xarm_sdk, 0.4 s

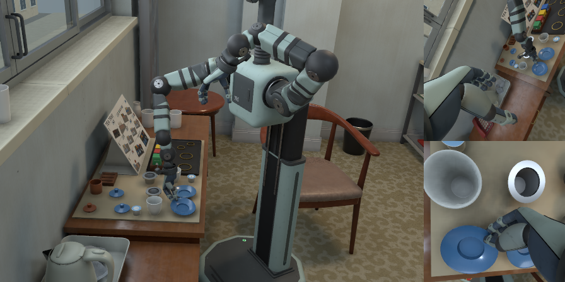R 358 -112 663, -20 71 -67, 18 -65 -74, 0, tips 13 34 104, 19 45 106, 4 45 104, -8 34 53. L 334 159 1200, -12 13 -98, -64 75 17, 70, tips 13 2 105, 17 -81 105, 3 -81 105, -11 -81 102. Base. Camera 1013 1326 1678, -45 -79 -42, -88 48 4
right.set_servo_cartesian([357.6, -111.5, 662.6, -132.4, 0.3, 15.8])
right.set_gripper_position(0)
right.move_thumb(12.7, 33.7, 104.1)
right.move_index(19.1, 44.6, 105.6)
right.move_middle(4.2, 44.6, 104.4)
right.move_ring(-8.2, 33.9, 52.8)
left.set_servo_cartesian([333.5, 159.0, 1200.2, 169.9, -0.3, -139.6])
left.set_gripper_position(742)
left.move_thumb(12.5, 2.2, 104.7)
left.move_index(17.2, -80.9, 105.2)
left.move_middle(3.5, -80.6, 105.4)
left.move_ring(-10.6, -81.1, 102.0)
base.move(0.0, 0.0, 0.0)

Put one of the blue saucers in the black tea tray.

right.set_servo_cartesian([306.8, -176.1, 704.3, -131.4, 0.0, 14.3])
right.move_thumb(15.6, 54.4, 94.9)
right.move_index(17.2, 32.2, 100.5)
right.move_middle(4.2, 35.7, 99.5)
right.move_ring(-8.2, 33.9, 50.8)
left.set_servo_cartesian([333.0, 158.3, 1200.4, 169.9, -0.3, -139.6])
left.set_gripper_position(745)
left.move_thumb(12.3, 2.9, 104.5)
left.move_index(17.1, -80.9, 104.9)
left.move_middle(3.5, -80.5, 105.4)
left.move_ring(-10.4, -81.0, 102.1)
base.move(0.1, 0.0, 0.0)
